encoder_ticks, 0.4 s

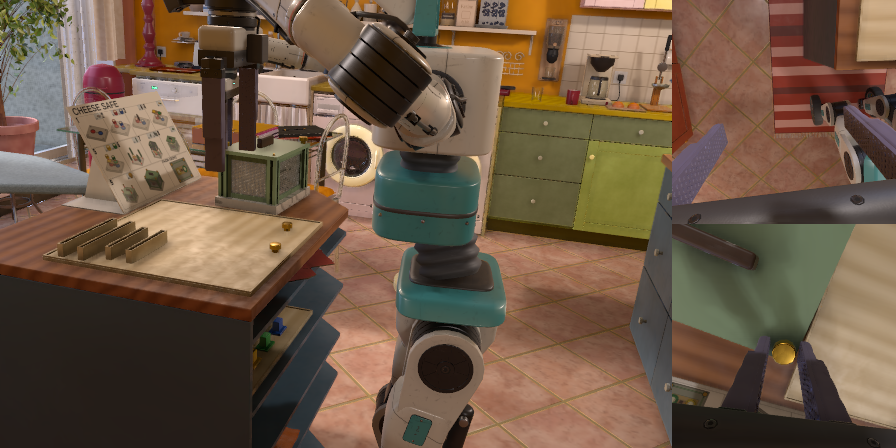R joints 93 43 -82 67 -92 100 -159, 568 -339 1031, 0 0 -100, -5 100 0, 31. L joints 154 77 -119 117 -62 114 -138, 310 369 1170, 0 0 -100, 0 -100 0, 128. Torso joints 402. Base. Camera 38 1182 1356, 14 -94 -32, -98 -16 5
3102,2539,1113,2808,1001,3183,236,31,3797,2922,695,3376,1343,3340,482,128,402,0,0,2048

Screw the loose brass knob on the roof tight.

3098,2538,1122,2807,996,3186,643,27,3797,2922,695,3376,1342,3340,482,128,402,0,0,2048
